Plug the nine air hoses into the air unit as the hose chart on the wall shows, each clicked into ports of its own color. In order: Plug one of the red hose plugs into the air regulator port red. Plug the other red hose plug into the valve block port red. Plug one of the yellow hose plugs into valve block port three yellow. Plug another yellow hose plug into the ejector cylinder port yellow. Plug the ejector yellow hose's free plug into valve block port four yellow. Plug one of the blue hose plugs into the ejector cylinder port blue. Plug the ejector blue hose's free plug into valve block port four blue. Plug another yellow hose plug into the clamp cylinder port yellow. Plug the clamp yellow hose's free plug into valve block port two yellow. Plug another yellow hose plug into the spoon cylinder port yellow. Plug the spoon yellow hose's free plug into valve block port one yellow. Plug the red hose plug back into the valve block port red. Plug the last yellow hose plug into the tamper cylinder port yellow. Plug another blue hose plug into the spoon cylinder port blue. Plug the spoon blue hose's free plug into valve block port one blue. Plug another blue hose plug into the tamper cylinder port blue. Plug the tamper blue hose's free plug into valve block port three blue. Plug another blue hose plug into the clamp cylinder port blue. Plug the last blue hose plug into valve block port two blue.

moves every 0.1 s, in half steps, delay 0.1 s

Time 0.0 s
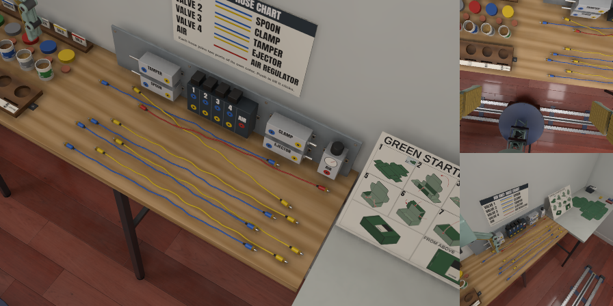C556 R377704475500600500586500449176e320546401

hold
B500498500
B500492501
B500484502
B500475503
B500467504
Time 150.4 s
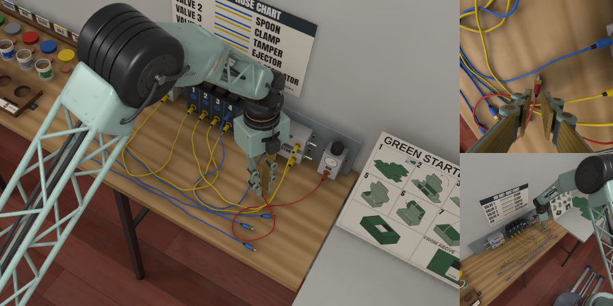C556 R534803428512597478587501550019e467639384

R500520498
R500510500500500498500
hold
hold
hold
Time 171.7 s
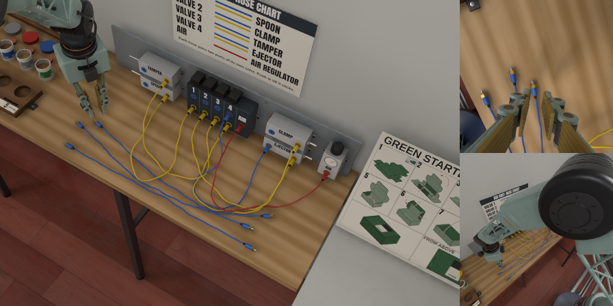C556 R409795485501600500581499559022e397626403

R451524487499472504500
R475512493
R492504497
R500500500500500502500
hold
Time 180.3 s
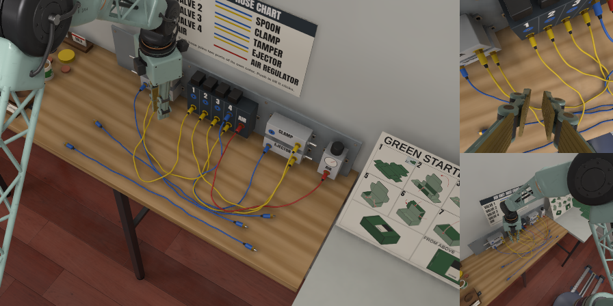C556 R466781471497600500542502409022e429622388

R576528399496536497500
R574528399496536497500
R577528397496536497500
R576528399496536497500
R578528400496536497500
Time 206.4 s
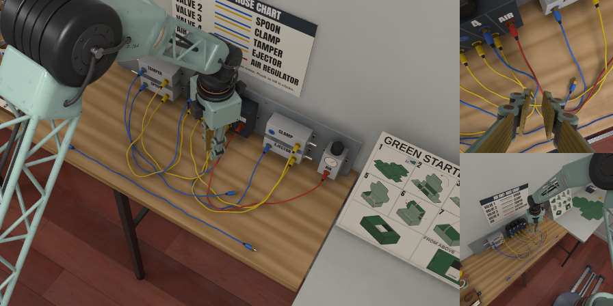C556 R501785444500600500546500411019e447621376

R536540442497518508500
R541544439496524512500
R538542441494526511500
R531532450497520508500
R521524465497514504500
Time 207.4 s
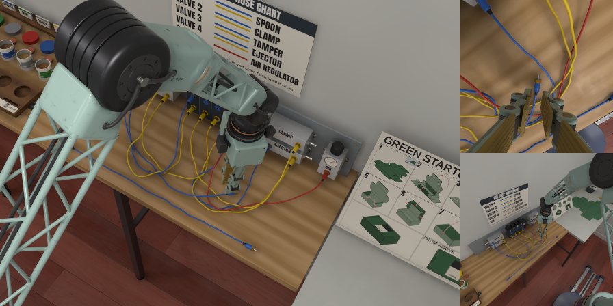C556 R512797427490599498526500403019e462627372

R502548500500502500500
R502556502
R500540500
R498520500
hold
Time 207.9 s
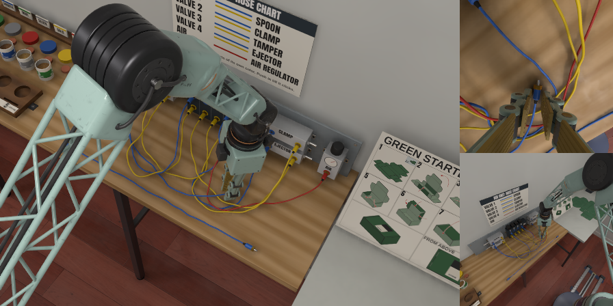C556 R512807427490599497525500403019e466632376

hold
R500500500500500500481
hold
hold
hold
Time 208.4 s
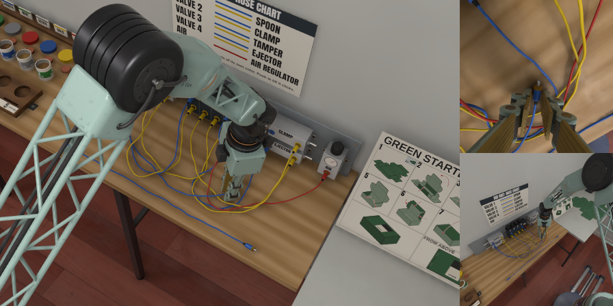C556 R512807427490599498525500403011e466632376

hold
hold
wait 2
R500480500500498498500
R500456502500492498500
R494430511500480498500
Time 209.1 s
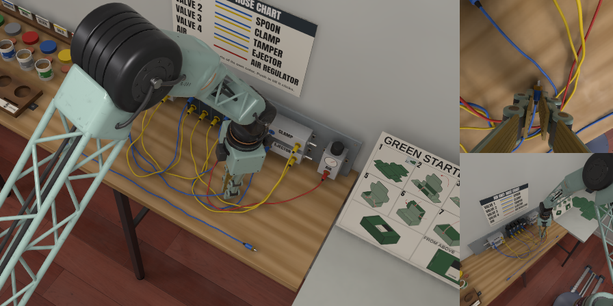C556 R512803427491600498527500404011e464630374

R488422529501470496500
R471426563501462496500
R459438593501456496500
R452452613501452496500
R450458616503452496500
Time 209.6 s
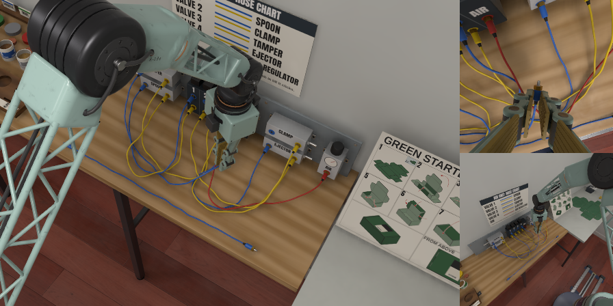C556 R504785445496600496559499419011e451624378

R450466618506454497500
R452482617506456497500
R468508603506460499500
R489528583506468499500
R508530562508482501500
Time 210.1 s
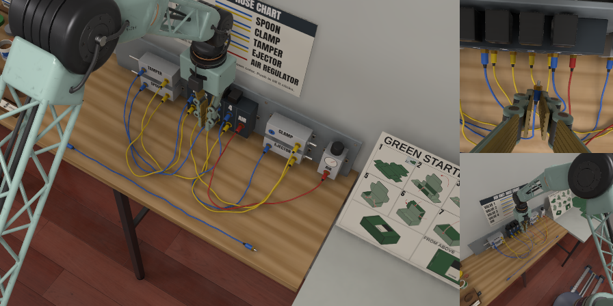C556 R494783472500600497584498446011e444631392

R514518542
R513508520
hold
R502500500502500498500
hold
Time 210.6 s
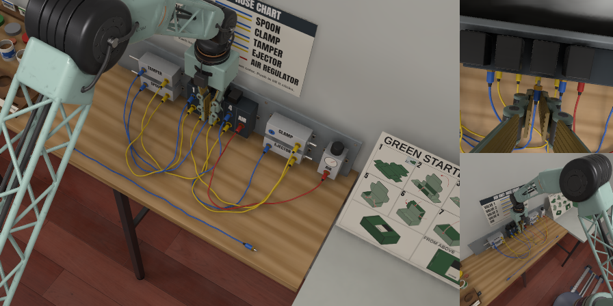C556 R497785477500600500586500449011e446634394

hold
R503502506
R505502511
R506502513
R507500511
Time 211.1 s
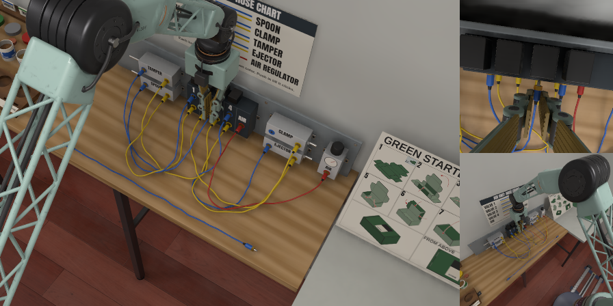C556 R497785479500600499586500449011e446635396

R507500511
R507502511
R508500515
R510500517
R510500517
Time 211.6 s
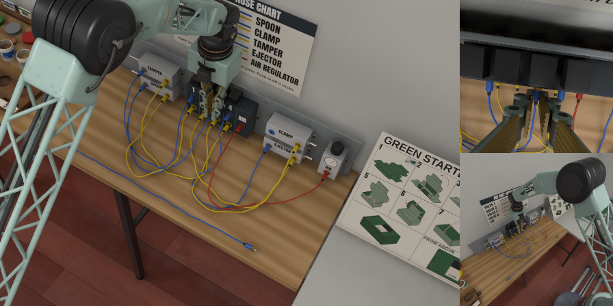C556 R499785481499600498586500449011e447638398

R510500517
R507500511
hold
R503500506
R500500500
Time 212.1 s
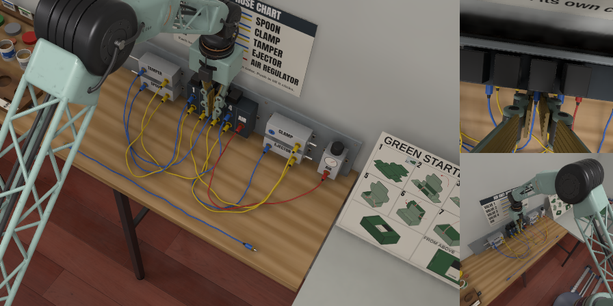C556 R499785482499600499586500449011e447638398

R498500500
R498500498
hold
hold
hold
R500500500500500500511
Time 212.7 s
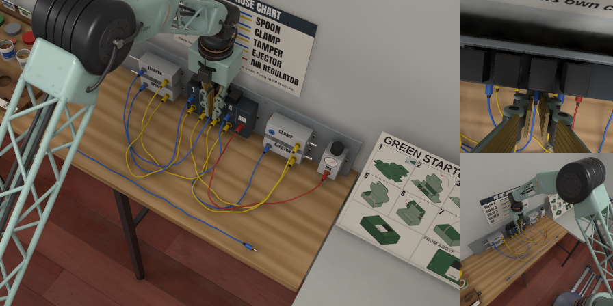C556 R499786482500600500586500449011e447637397

hold
hold
hold
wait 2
R493482491
R487468476500504500500
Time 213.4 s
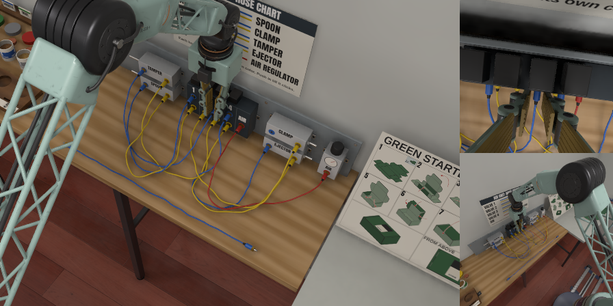C556 R499785482500600500586500449022e447636396

R487464448500518500500
R492480422500532500500
R509494402500544502500
R525502392500550502500
R535516390498554502500
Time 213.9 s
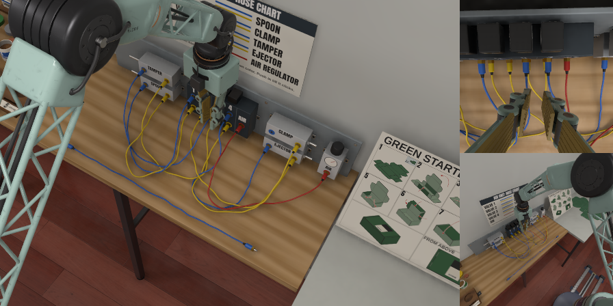C556 R498780464501600501570500429022e445624382

R533522389496554501500
R535526394496554501500
R537528394496554501500
R537530392498554500500
R535530392498554500500
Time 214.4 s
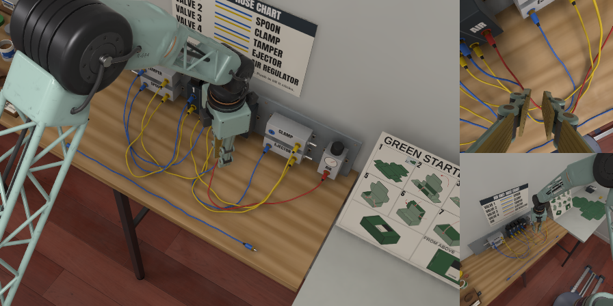C556 R508786435500600501527501404022e452619369

R535530392496552499500
R535530394496552499500
R535530394496554499500
R534528396496554499500
R531528403496548499500
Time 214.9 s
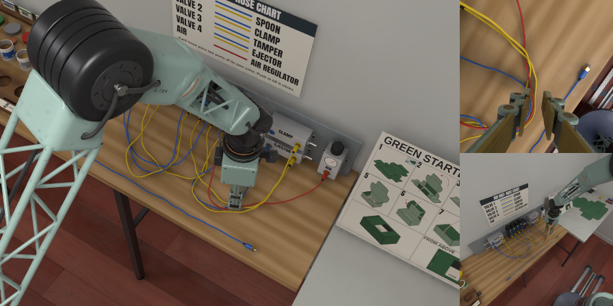C556 R517794407500600502478501402022e461618357

R528526413496542499500
R521520432496532499500
R517514452496520499500
R507506475496510497500
hold
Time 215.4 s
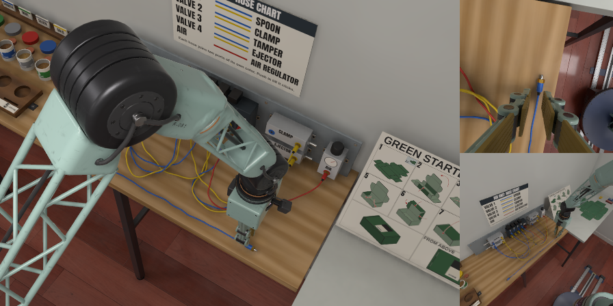C556 R523799388499600501450501414022e467618350

hold
hold
R502520502498498500500
R502538502
R502544502
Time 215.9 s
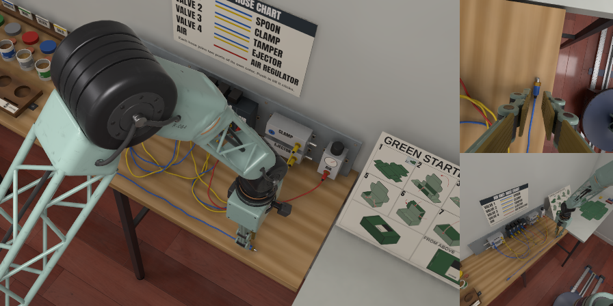C556 R523802388500600500450500413022e469621352

R500528500
R500514500
hold
hold
R500500500500500500478
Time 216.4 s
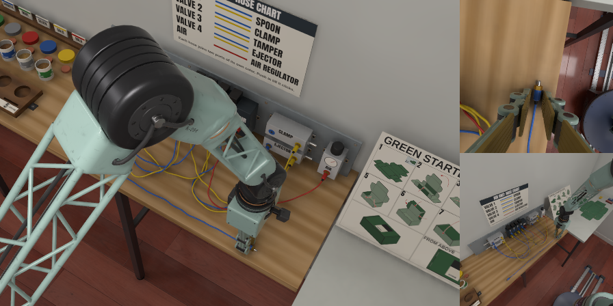C556 R523807388500600500450500413022e471623354

hold
hold
hold
hold
hold
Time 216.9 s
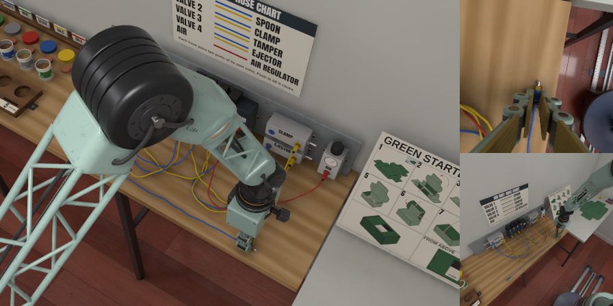C556 R523808388500600500450500413011e471623354

R500480500500496500500
R502460502500488500500
R501438508500472500500
R504432519500458502500
R505440541500450502500
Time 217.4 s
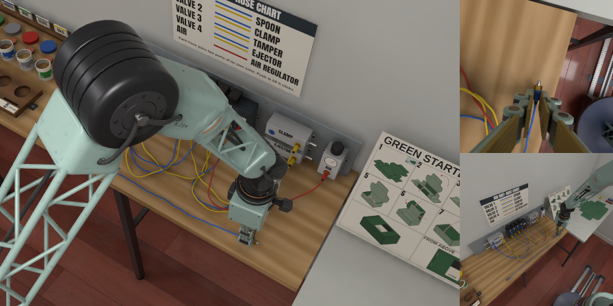C556 R523796390500600500467500406011e465617350

R511456568500448502500
R513474584498448502500
R512480586500446500500
R512482586502446498500
R512482586504448499500
